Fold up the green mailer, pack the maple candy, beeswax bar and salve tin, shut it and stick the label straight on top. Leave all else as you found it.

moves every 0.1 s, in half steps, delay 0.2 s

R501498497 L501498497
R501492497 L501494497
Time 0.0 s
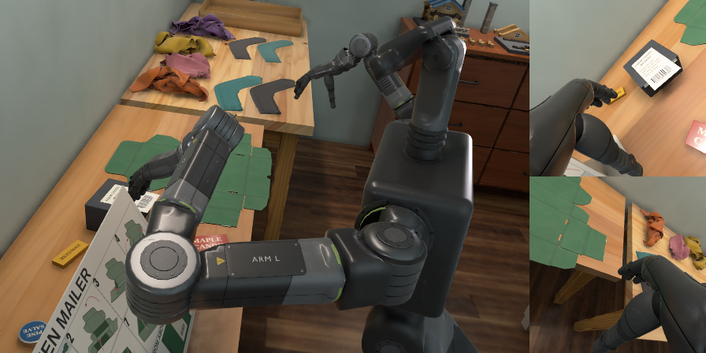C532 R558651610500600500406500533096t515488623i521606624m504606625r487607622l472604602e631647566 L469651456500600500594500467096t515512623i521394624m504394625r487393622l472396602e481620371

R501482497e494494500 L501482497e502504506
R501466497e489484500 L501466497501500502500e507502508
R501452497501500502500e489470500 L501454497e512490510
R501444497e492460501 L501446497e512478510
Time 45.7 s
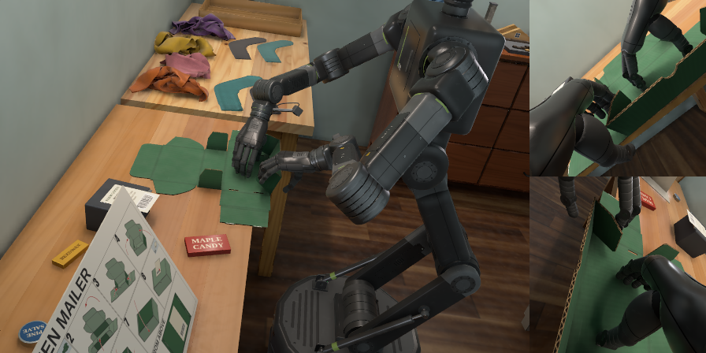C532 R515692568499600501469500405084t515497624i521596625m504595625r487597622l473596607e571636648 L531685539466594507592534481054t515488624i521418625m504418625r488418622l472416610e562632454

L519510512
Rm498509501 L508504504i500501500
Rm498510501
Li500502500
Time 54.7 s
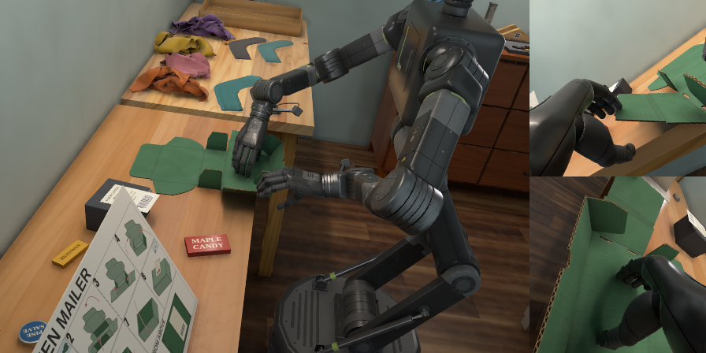C532 R515692568499600501469500405084t515497624i521596625m504597625r487597622l473596606e571636648 L526676507439579506579561493054t515488624i521419625m504418625r488418622l472416610e578619432

L498450494493516453500t500493499i500503499m500501499r500505500l500506499
Rm500502502 L484464514493526464500t500499500i500503500m500502500r500502500l500499500e493440486
L473472529493536469500t500496500r500504500l500504500
L459478545492546473500t500497500i500504500
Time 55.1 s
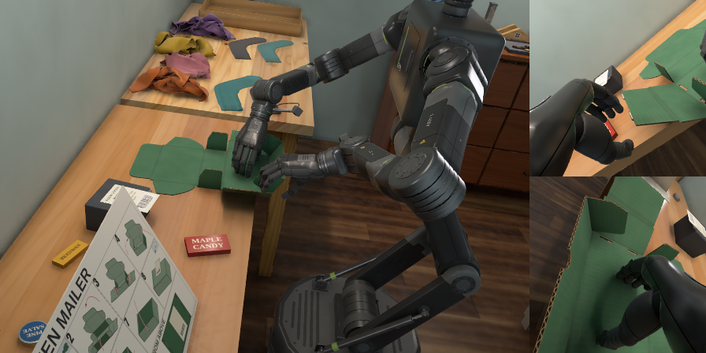C532 R515692568499600501469501405084t515497624i521596625m504597625r487597622l473596606e571636648 L528666504466594505593534486043t515482624i521425625m504424625r488426622l473424609e581603424

L451482557491552476500t500498500i500501500m500501500
L445486563490558480500t501490498i500505499m500503499
L441490565492562484500t500499500i500501500m500502500
L440494561494562489500t500497500i500502500
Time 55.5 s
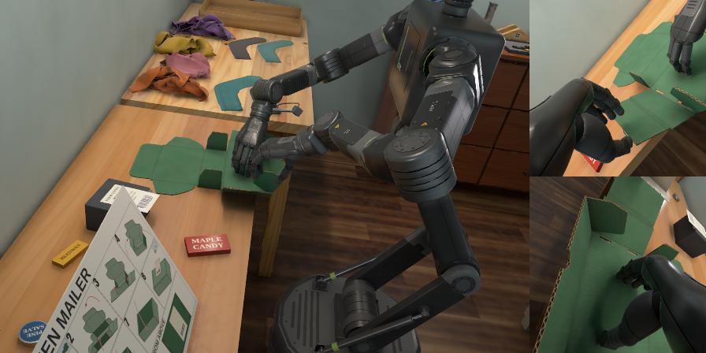C532 R515691568499600501469500405084t515497624i521596625m504596625r488597622l473596606e571636648 L522662512486599506589515457033t515477624i521430625m504428625r488430622l472428609e573596426

L441496554493558494500t500492498i500505499m500503499e422462555
Rm499502501 L440502546494556496500t500502500i500499500m500501500
L436506541495554498500t500504501
L432512540495554498500i500496501
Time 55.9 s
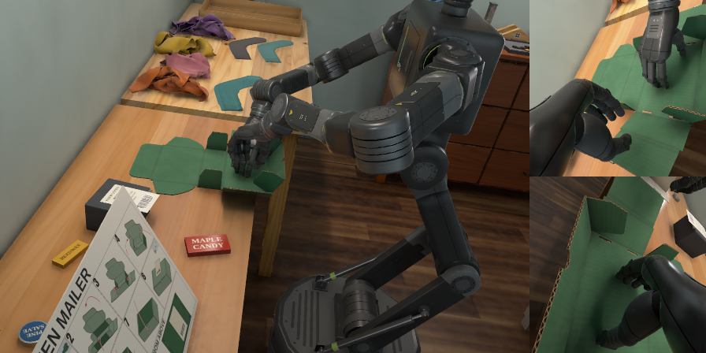C532 R514691568499600501469500405084t515497624i521596625m504596625r487597622l473596606e571636648 L510661523497600504564505423025t515472624i521433625m504430625r488430622l472428609e558590435

L432514540496554500500
L435520537497552499500
L439524531499548498500
L448534526500540500500
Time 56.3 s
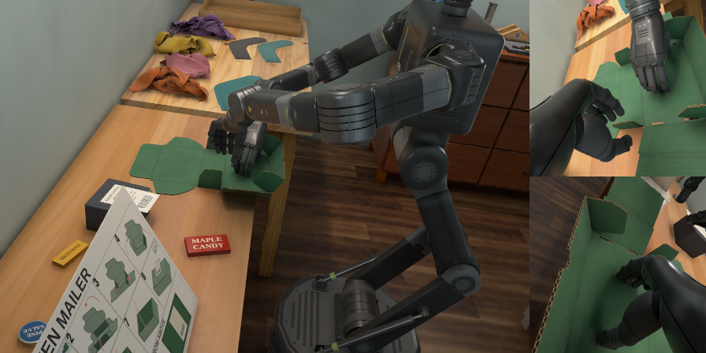C532 R514692568499600501469500405084t515497624i521596625m504596625r487597622l473596606e571636648 L498662530499600500536501407030t515476624i521431625m504431625r488430622l472428609e545588449

Rm498503502 L459550517501530502500
L473562508501520502500
L485562501
L494554500
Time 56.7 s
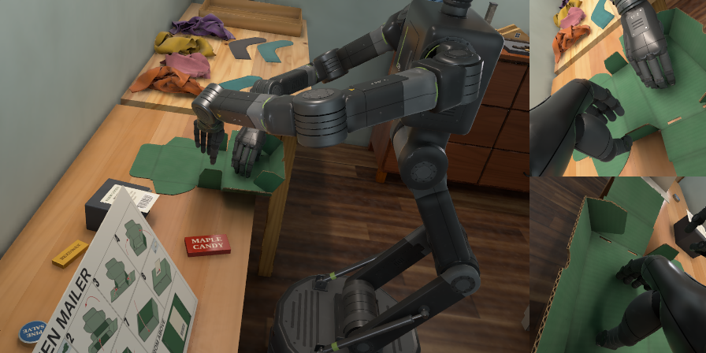C532 R514692568499600501469500405084t515497624i521596625m504596625r487597622l473596606e571636648 L486670537500600500504500400030t515476624i521431625m504431625r488430622l472428609e538599463

L499546498e499520515
L500534500
hold
L500504500
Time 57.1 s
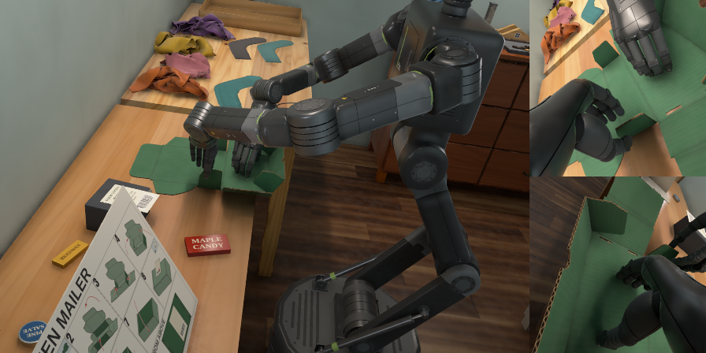C532 R515691568499600500469500405084t515497624i521596625m504596625r487597622l473596606e571636648 L484681537500600500500500400030t515476624i521431625m504431625r488430622l472428609e537606469

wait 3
Rm499503501
L502498499
hold
hold
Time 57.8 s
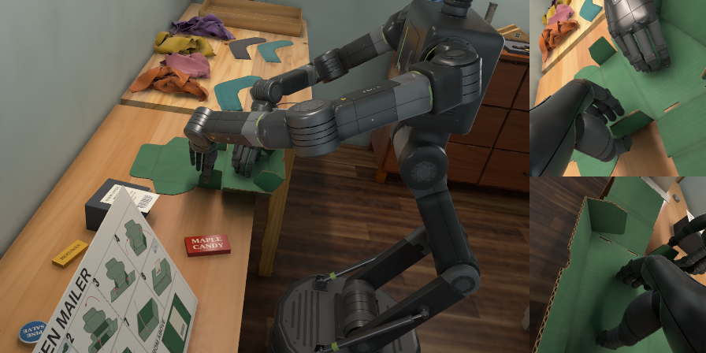C532 R515691568499600500469500405084t515497624i521596625m504596625r487597622l473596606e571636648 L484684537500600500500500400030t515476624i521431625m504431625r488430622l472428609e537607469

hold
Lt500491501i501504501m500505501
Lt501486499i501510498m500509497
Lt501485498m500509497
Lt503483496i500509497m500509496
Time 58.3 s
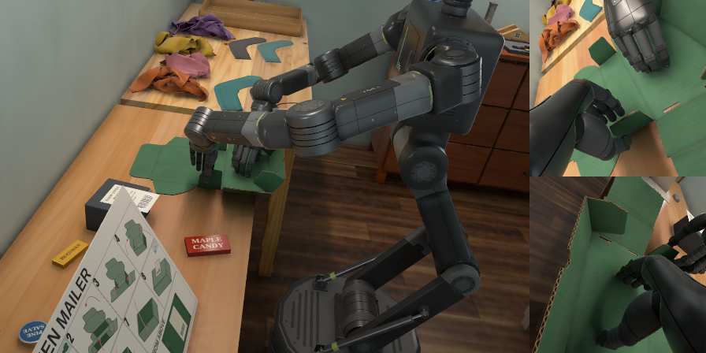C532 R515692568499600500469500405084t515497624i521596625m504597625r487597622l473596606e571636648 L484683537500600500500500400025t515473625i522432626m504433626r488430622l472428609e537607469

Lt502485496i499509497m500509496
Li499509497m501508496
Lt502487495i499509496m501508495
Lt502482493i499509496
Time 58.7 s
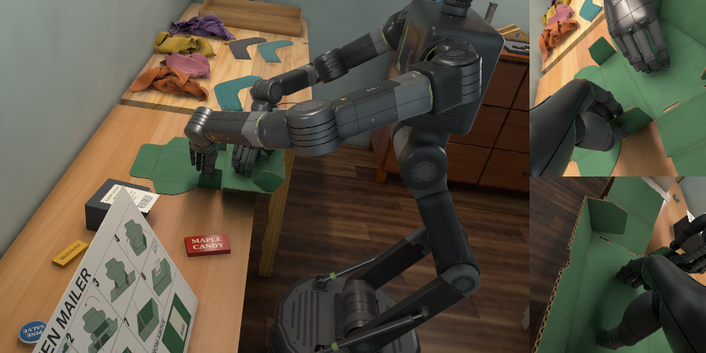C532 R515692568499600500469500405084t515497624i521596625m504596625r487597622l473596606e571636648 L484683537500600500500500400000t517457623i522443623m504443622r488430622l472428609e537607469

Lt502481492m500507496
Lt501481491
Lt501480490
Lt500479490
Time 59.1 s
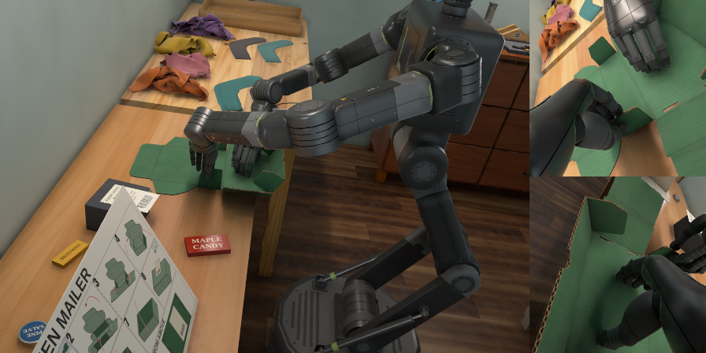C532 R515692568499600500469500405084t515497624i521596625m504596625r487597622l473596606e571636648 L484683537500600500500500400000t517456623i521444623m504443621r488430622l472428609e537607469

hold
hold
L508494499
L516488498500500504500
L523484498499500509500
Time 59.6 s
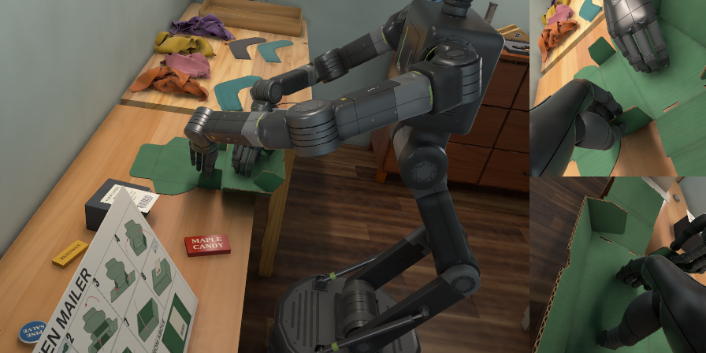C532 R515692568499600500469500405084t515497624i521596625m504596625r487597622l473596606e571636648 L484684537500600500500500400000t516456623i521443623m504443621r488430622l472428609e537607469

Rm498503501 L530484500499500513500
L536486499499500520500
L542490499500500528500
R504514505 L547494500501500532500
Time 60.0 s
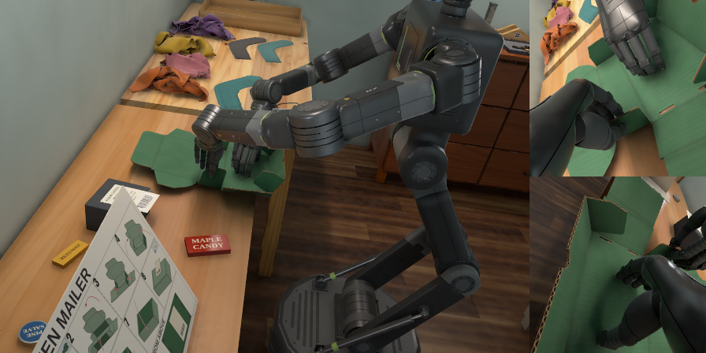C532 R514692568499600500469500405084t515497624i521596625m504596625r488597622l473596606e571636648 L487681537494600499500499400000t515456623i521443623m504443621r488430622l472428609e539604463

L551498500502502533500
L551504500501502532500
L552508502502502527500
L550514503501502525500
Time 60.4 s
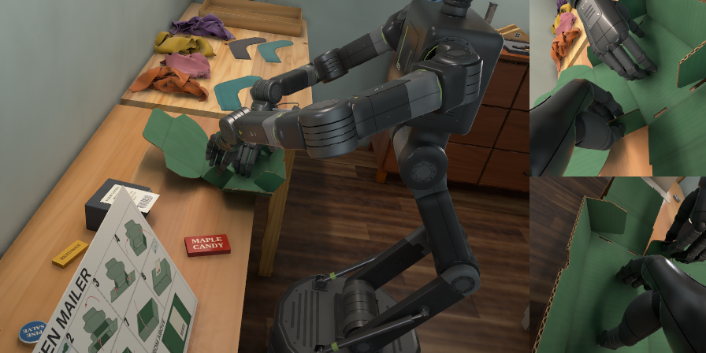C532 R515692568499600500470500405084t515497624i521596625m504596625r487597622l473596606e571636648 L493680536473596499500499400000t513456622i521443623m504443621r488430622l472428609e542599455

Rm497504501 L546520502501502525500
Rm497504502 L540524500500500523500
L534526500499500520500
L528528500499500515500
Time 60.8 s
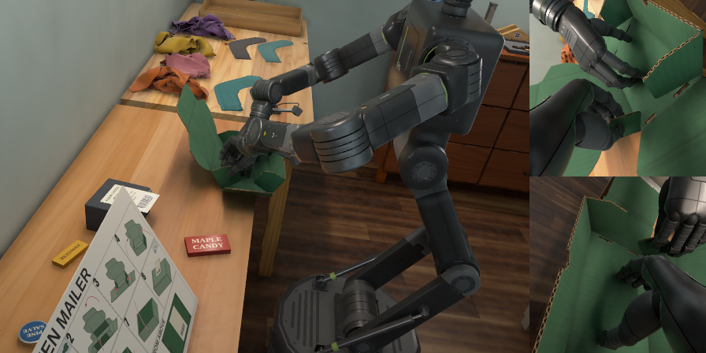C532 R515692568499600500470500405084t515497624i521596625m504596625r487597622l473596606e571636648 L501681537454589500499500400000t512456622i521443623m504443620r488430622l472428609e548604448

L523528500500500511500
L516524498
Rm499504501
hold
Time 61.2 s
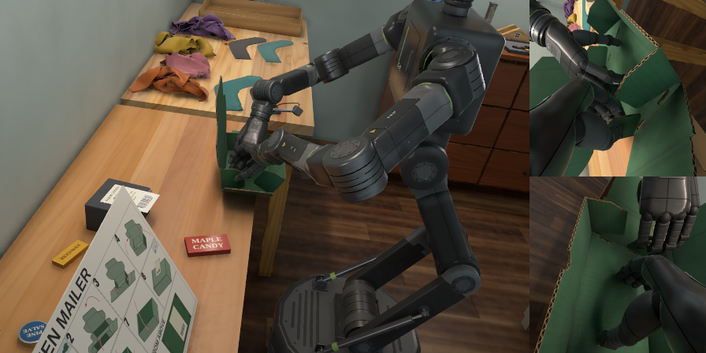C532 R515691568499600501470500405084t515497624i521596625m503596625r487597622l473596606e571636648 L506684537443582500499500400000t512456622i521442623m504443620r488430622l472428609e556614445

hold
R500490504m499504501
R500466504
R499438503
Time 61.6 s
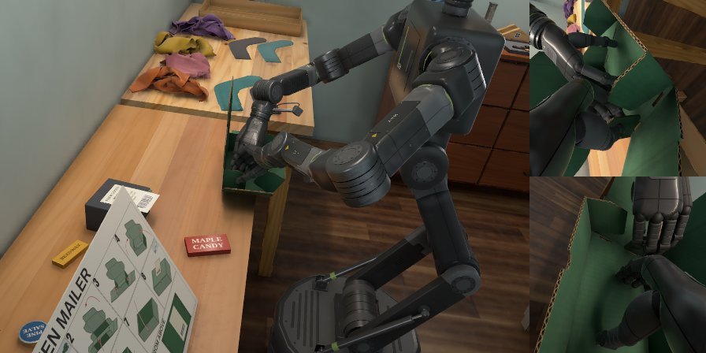C532 R515691568499600501469500405084t515497624i521596625m504597625r487597622l473596606e571636648 L507685537442582500500500400000t512456622i521442623m504444620r488430622l472428609e557616445

R501422504m501498499
R502412512501496497500m501497499 L501508497
R504410522499494498500m501497499
R506416545494494502500
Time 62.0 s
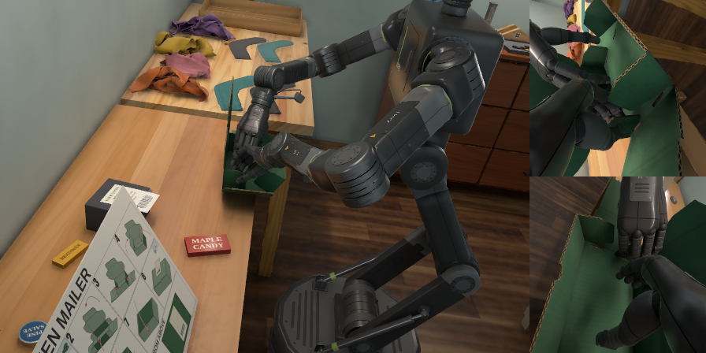C532 R515680568501600503469503405085t515497624i521596625m503599626r487597622l473596606e569632650 L507685537443582501499500400000t512456622i521442623m504444620r488430622l472428609e557616445

R510428562489498504500
R517446581479500506500
R522464581469498507500
R524482564461498510500
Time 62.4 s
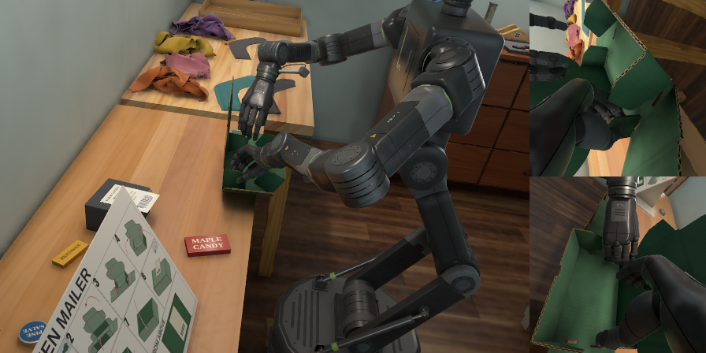C532 R516664578498600498472498404084t515497624i521596625m504597625r487597622l473596606e571626658 L507685537443582501499500400000t512456622i521442623m504443620r488430622l472428609e557616445

R524496540459498511500
R527506526455498510500
R529512521451498512500
R532520518445496514500
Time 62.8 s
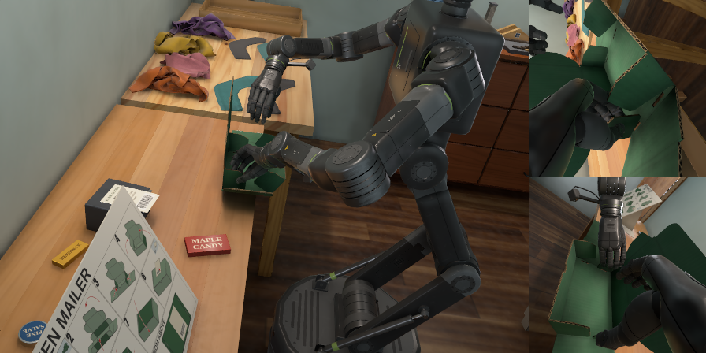C532 R520660588493597475474474407084t515497624i521596625m504597625r487597622l473596606e587625671 L507685537443582501499500400000t512456622i521442623m504444620r488430622l472428609e557616445

R533526513445496514500
R522520507463498510500
R509510501
hold
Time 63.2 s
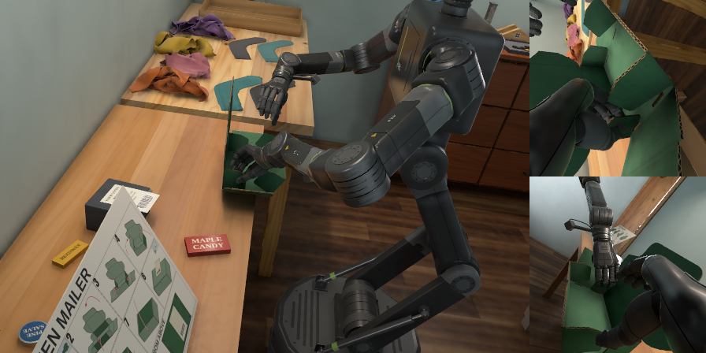C532 R527663591485579440481438424084t515497624i521596625m504597625r487597622l473596606e603633671 L507685537443582501499500400000t512456622i521442623m504444620r488430622l472428609e557616445

hold
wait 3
R501500497
hold
hold
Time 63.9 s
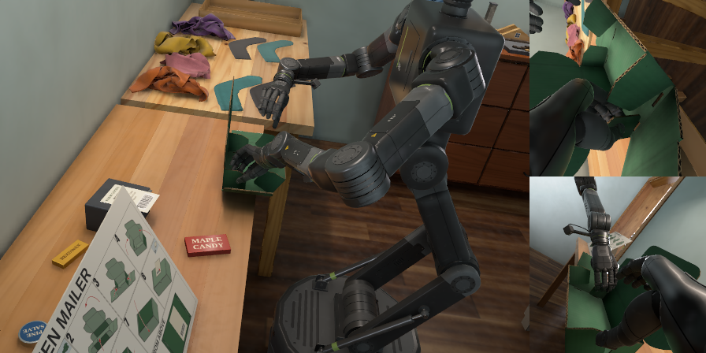C532 R527664591484577438481436426084t515497624i521596625m504597625r487597622l473596606e606635670 L507685537443582500499500400000t512456622i521442623m504444620r488430622l472428609e557616445

hold
Rt511493500i499498501m500508500r500506500l499507497
Rt514485497i501515496m500515498r499515497l499505497
Rt514480493i502515496m501515497r498515496l497504498
Rt514480490i503514495m501515496r498514495l496504498
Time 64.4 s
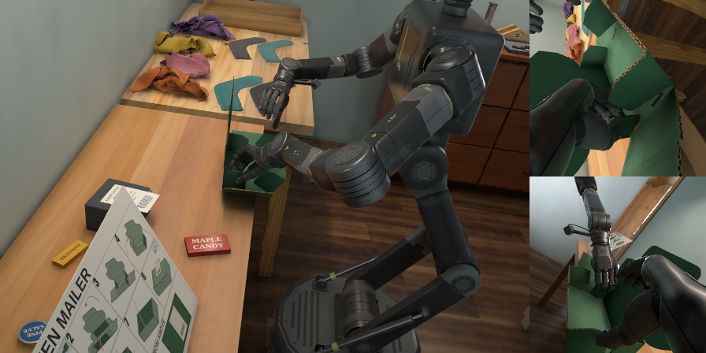C532 R527664590484577438481436426087t517496624i521596626m504598625r487598622l473597606e606635670 L507685537443582500499500400000t512456622i521442623m504444620r488430622l472428609e557616445

Rt513487492i502513494m501515495r498514494
Ri502513494m500515495r498514493
Rt512498496i501513493m500514494r498513492l499504497
Rt513499496i501510493m500514492r499513491l499504497
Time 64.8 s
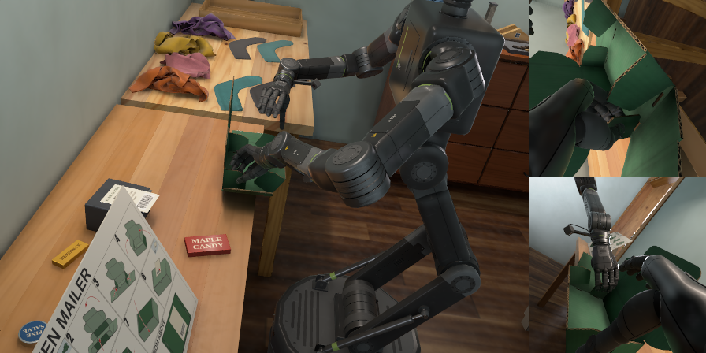C532 R527664590484577438481436426096t536473616i524613620m505618621r485617617l469601604e606635670 L507685537443582500499500400000t512456622i521442623m504444620r488430622l472428609e557616445

Rt513500496i501507495m500511494r499512491
Rt513500495i501509493m500508495l499504497
Rt514500494i501510492m500505498r499506496
Rt513501494i501508493m500505498r500504498l499504497
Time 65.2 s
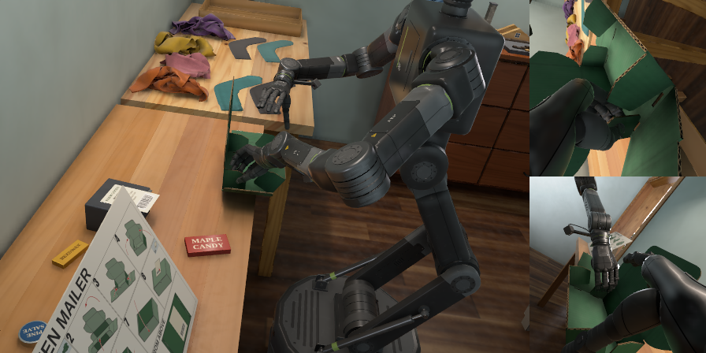C532 R527664590484577438481436426096t551472611i525627612m505636613r484634606l469602604e606635670 L507685537443582500499500400000t512456622i521442623m504444620r488430622l472428609e557616445

Rt512501494i501507492m500504498r500503498
R499518492t512500492i501506493m500504497r500504496l498504497e496506495
R498556477t510501494i501506493m500504497r499504496e495524476
R497582469t510502494m500504498l498504497e494538462
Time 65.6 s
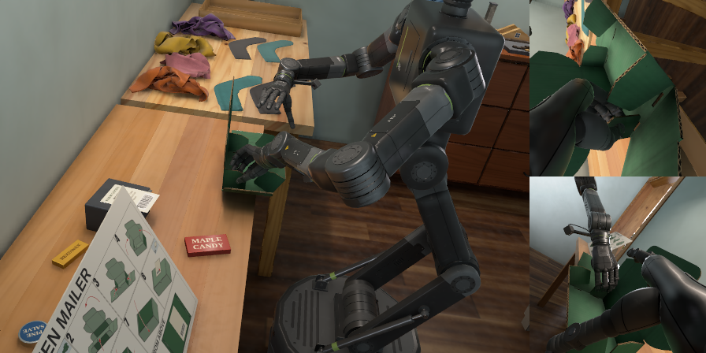C532 R527664590484577438481436426096t567473605i526637604m505643610r483641602l469603603e606635670 L507685537443582500499500400000t512456622i521442623m504444620r488430622l472428609e557616445

R498588467t509502494i500502498l499504497e496542455
R498578471t510503493m500503498e495536459
R498568477500500500500t510503492m500504497l499504497e495530463
R499556485t509503493m500504496l499504497e495524470
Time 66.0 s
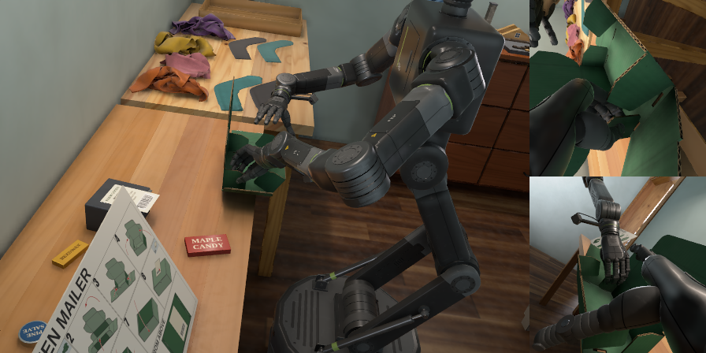C532 R527677585484577438481436426096t580475597i527643597m505648607r482645598l468604603e605642664 L507685537443582501499500400000t512456622i521442623m504444620r488430622l472428609e557616445

R499544492t507503494m500504496e497518475
R500534496t507503494m500502498l499504497e499512481
R500528500t507503493l499504497e499508485
R500522500t506502494e498508490
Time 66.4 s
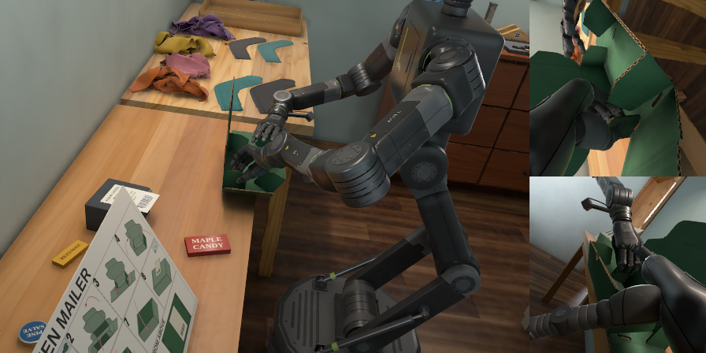C532 R527689582485576437482435426096t592478588i527644597m504652603r482645598l468605602e604647657 L507685537443582501499500400000t512456622i521442623m504444620r488430622l472428609e557616445

R498516501t506502493l499504497e498506494
R494514500t506503493l499504497e493504492
R485514499t507504492e487504488
R478514498t506504492l499504497e481506484
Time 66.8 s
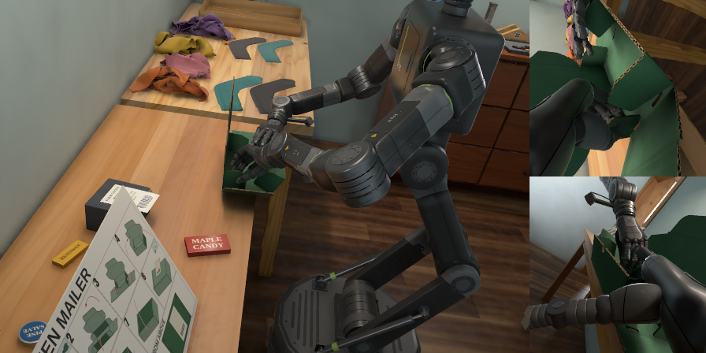C532 R527693581484576437482435426096t599481580i527644597m504653602r482645598l468606601e603648655 L507685537443582501499500400000t512456622i521442623m504443620r488430622l472428609e557616445

R476514498t506503492e478506482
R477512496t506504491l499504497
R477514496t505504492l498504497
R480514497t506504488
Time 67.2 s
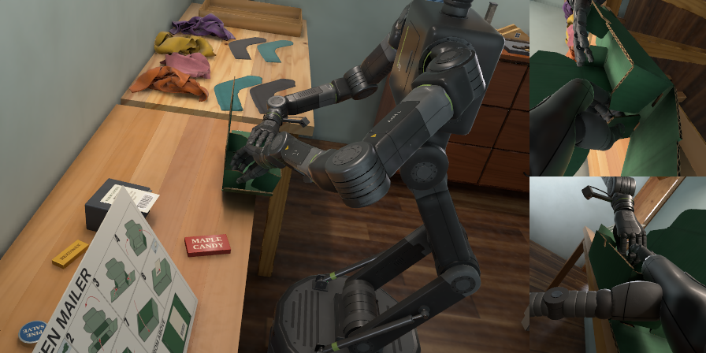C532 R523694581484577438481436425096t607486570i527644597m504653602r482645598l467607601e600648653 L507686537443582501499500400000t512456622i521442623m504443620r488430622l472428609e557616445

R487512499497500499500t505504489l499504497
R497512497496500495500t504504491l499504497
R506510498496502489500t504504490l499504497
R512508498495502487500t504504491l498504496
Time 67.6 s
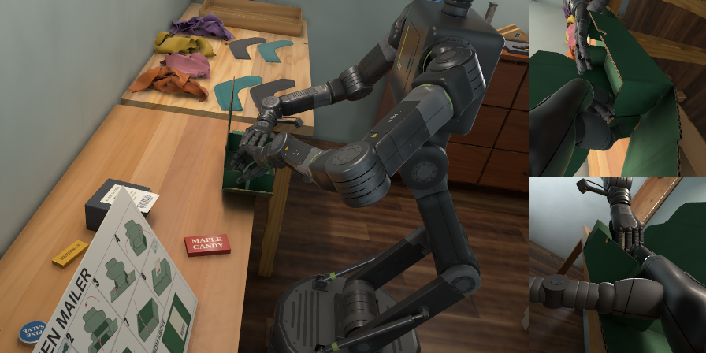C532 R518695581485577438481436425096t615492558i527644597m504653602r482645598l466610598e595649650 L507686537443582501499500400000t512456622i521442623m504443620r488430622l472428609e557616445

R514508497494500485500t503505491l498504496
R513506495494500485500t503504490l498504496
R511508496495500487500
R511506496495500487500t501500495l497504497
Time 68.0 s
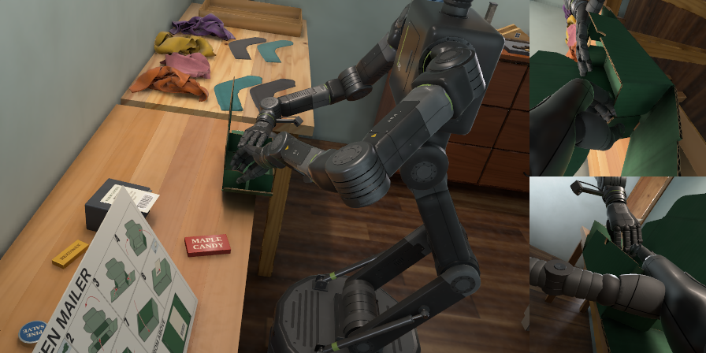C532 R519695581491576436475436427096t620500548i527644597m504653602r482645598l465613596e595649650 L507685537443582501499500400000t512456622i521442623m504443620r488430622l472428609e557616445

R511506494495500487500l495503497
R509508495496500489500l493502497
Rl493502497
Rl495502497
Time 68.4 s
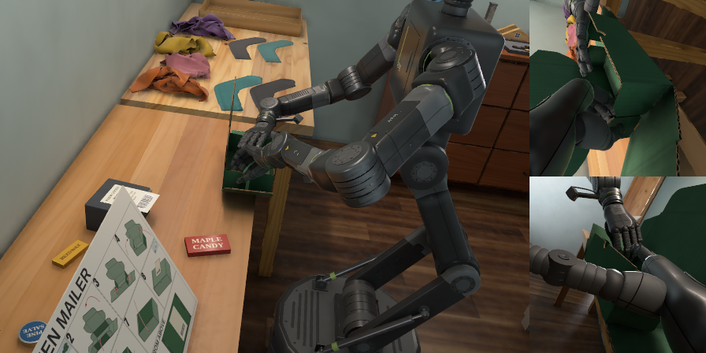C532 R521695580498576435470437428096t622504541i527644597m504653602r482645598l463616593e594648650 L507686537443582500499500400000t512456622i521442623m504443620r488430622l472428609e557616445

Rl499503496 L497506499500500500500
Rl504504496
Rl509505495 L499506498
Rl510505495 Lt504485494i499508497m500505498
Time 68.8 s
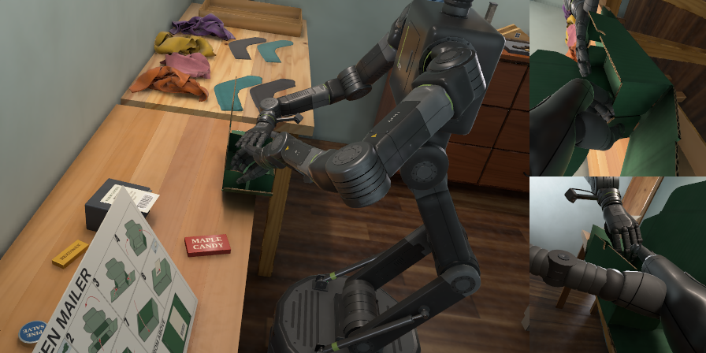C532 R522695579500575434469437429096t622502541i527644597m504653602r482645598l456619589e594648650 L507686537442582501499500400000t512456622i521442623m504443620r488430622l472428609e557616445

Rl508505494 Lt501495498i500503499m500502499
Rl503504495 Lt500501500i500499500m500499500r500499500l500499500
Rl494503496 Lt500501500i500499500m500499500r500498500l500498500
Rl491502496 Lt500502500i500498500m500498500r500497500l500497500
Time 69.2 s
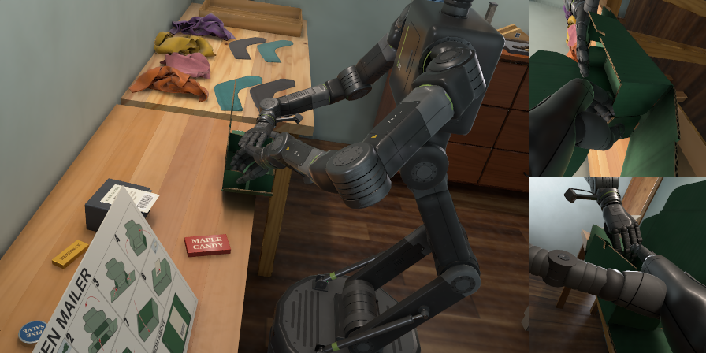C532 R521695580500575434468437429096t622502541i527644597m504653602r482645598l467624585e594648650 L507686537442582501499501400000t512456622i521442623m504443620r488430622l472428609e558616445

Rl491502496 Lt500502500i500497500m500498500r500497500l500497500
Rl491501496 Lt501508500i500493500m500493501r500495500l500494500
Rl491501496 Lt502517501i500488501m500487503r500492500l500492500
Rl493501496 Li500490502m500488504r500495500l500495500
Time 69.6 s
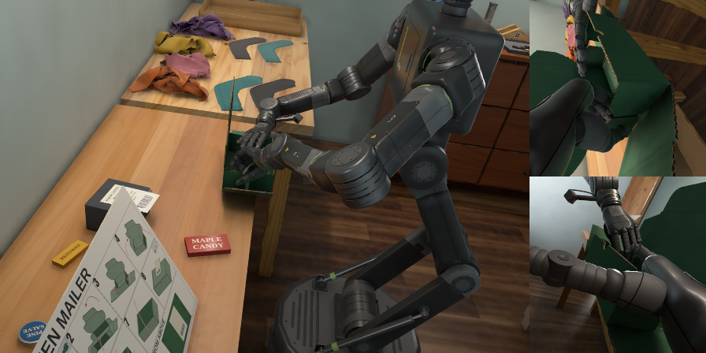C532 R521695579500575434469437429096t622502541i527644597m504653602r482645598l460626581e594648650 L507686537443582501499500400003t512459623i521440623m504441620r488427622l472425609e557616445

Rl498502496 Lt502512501m500493503r500499500l500499500
Rl505503496 Li500500501m500499502r500503500l500503500
Rl509504496 Li500501500r500504500l500504500
Rl509503497 Lr500504500l500504500
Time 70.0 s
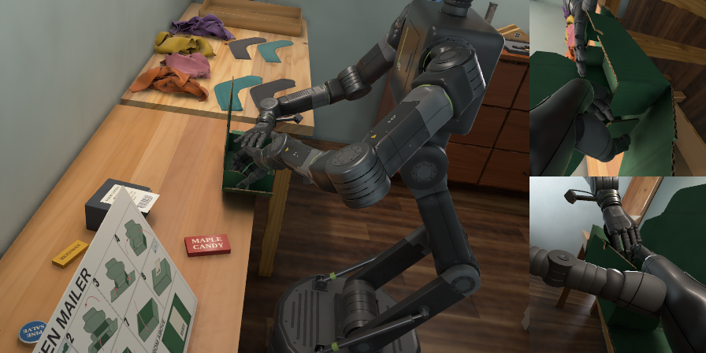C532 R521695579500575434469437429096t622502541i527644597m504653602r482645598l452627578e594648650 L507687537443582501499500400031t514475624i521428625m504428624r488421622l472419609e557616445

Rl509502498 Lt500501500r500504500l500504500
Rl507498503 Lr500503500l500504500
Rl502494509 L500498500
Rl495492511
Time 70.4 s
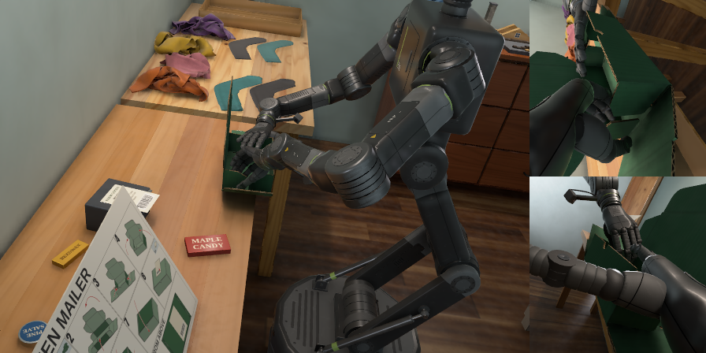C532 R521695580500575434468437429096t622502541i527644597m504653602r482645598l463630575e594648650 L507687537443582500499500400033t515477624i521429625m504429625r488426622l472423609e557616445

Rl495491510
Rl496491510 L500490500
Rl495493507 L500474500
Rl494497503 L500460500499500498500
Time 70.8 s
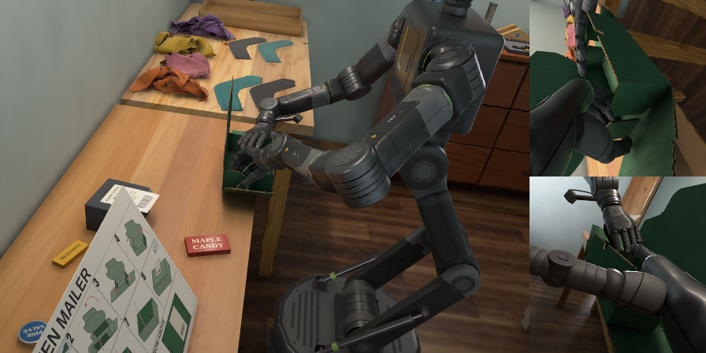C532 R521695579500575434469437429096t622502541i527644597m504653602r482645598l463623586e594648650 L507686537443582500499500400033t515477624i521429625m504429625r488428622l472426609e557616445

Rl493502496 L502454499500500496500
Rl497503496 L502452495503500486500
Rl502504496 L506448487509500473500
Rl507505495 L507450485513502465500
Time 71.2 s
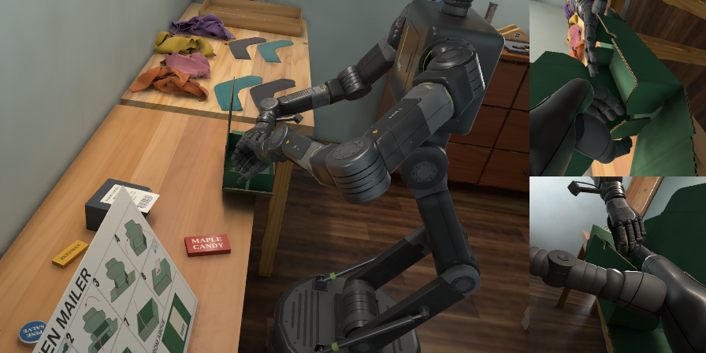C532 R521695579500575434469437429096t622502540i527644597m504653602r482645598l457618591e594648650 L507680536444583501499500400033t515477624i521429625m504429625r488428622l472426609e556612443

Rl509505494 L507462485511502466500e475408496
Rl509505494 L505472485510502469500e479422501
L503474486508502471500e489446500
Rl500499501 L504476488508502471500e505486492
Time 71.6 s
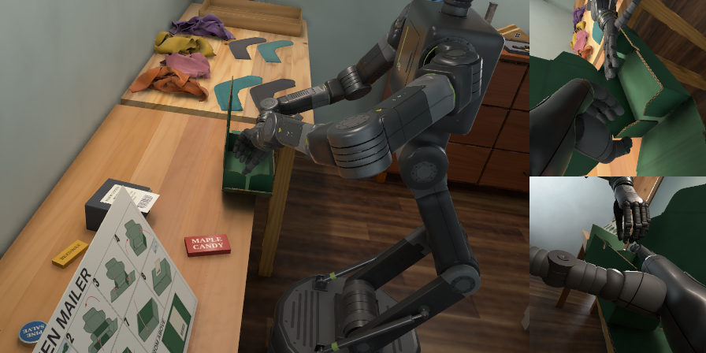C532 R521695580500575434469437429096t622502540i527644597m504653602r482645598l462624584e594648650 L509671534461592507499507400033t515478624i521429625m504429625r488428622l472426609e553597441

R506508500l494494507 L505480492507502478500e508502493
Rl495492510
Rl495493508
Rl495493507
